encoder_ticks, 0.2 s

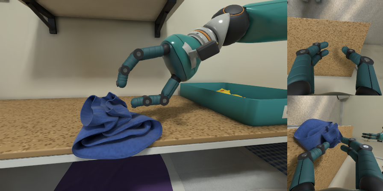R joints 91 78 -59 125 125 -39 -48, 412 -26 861, -10 84 -53, -7 52 85, 28, tips 0 -23 145, 12 22 147, -12 22 147. L joints 114 105 -67 111 108 -97 -54, 446 385 916, -1 0 -100, 0 100 0, 34, tips 0 26 145, 12 -25 146, -12 -25 147. Torso joints 321. Base. Camera 180 -14 897, 97 -14 -19, -15 -99 0
3078,2938,1371,3472,3472,1601,1501,28,0,-23,145,12,22,147,-12,22,147,3343,3238,1283,3310,3279,943,1432,34,0,26,145,12,-25,146,-12,-25,147,321,0,0,2048

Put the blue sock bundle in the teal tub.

3194,2937,1323,3478,3418,1535,1628,29,0,-24,145,12,22,147,-12,22,147,3344,3238,1284,3310,3280,942,1431,34,0,26,145,12,-25,146,-12,-25,146,320,0,0,2048
